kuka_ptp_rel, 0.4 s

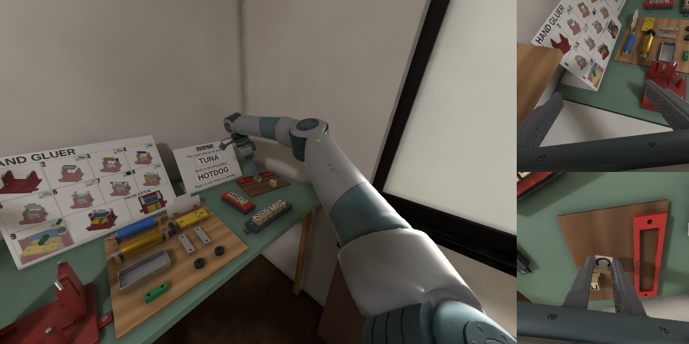R joints 111 35 -118 52 -83 100 -56, 723 -504 66, -14 -31 -94, 92 -40 0, 27. L joints 101 63 -54 87 -65 92 -24, 610 372 324, 42 -61 -67, -86 -50 -7, 128. Torso joints 458. Base. Head -38 25. Camera 128 -56 435, 71 -55 -43, -61 -79 0

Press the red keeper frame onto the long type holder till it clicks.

R: PTP_REL {A1 -2.22, A2 10.82, A3 8.44, A4 1.28, A5 13.78, A6 -9.19, A7 -5.63}
R: GRIP(0.0)
L: PTP_REL {A1 -0.06, A2 0.02, A3 -0.01, A4 0.00, A5 0.00, A6 -0.04, A7 -0.04}
